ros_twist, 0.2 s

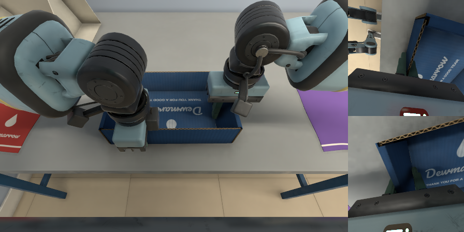R 466 -127 24, 0 1 -100, 0 100 1, 31. L 391 74 19, 1 0 -100, 100 1 1, 2. Base. Head 0 56. Camera 229 0 365, 56 0 -83, 0 -100 0

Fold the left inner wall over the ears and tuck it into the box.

right_twist: {linear: {x: -0.001, y: -0.019, z: -0.006}, angular: {x: 0.00, y: 0.00, z: 0.00}}
right_gripper: {position: 0.019}
left_twist: {linear: {x: 0.000, y: 0.000, z: 0.000}, angular: {x: 0.00, y: 0.00, z: 0.00}}
left_gripper: {position: 0.000}
cmd_vel: {linear: {x: 0.000, y: 0.000}, angular: {z: 0.00}}
head: {pan: 0.00, tilt: 0.00}
